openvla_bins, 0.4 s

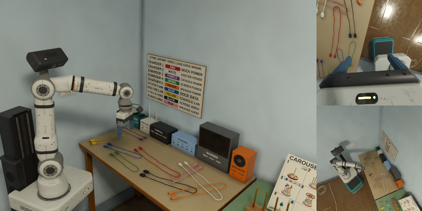R -170 137 1403, -3 93 36, -41 31 -86, 110. Base. Camera 970, 3 -93 -36

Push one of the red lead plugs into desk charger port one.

128 127 129 128 126 127 255 170 132 168
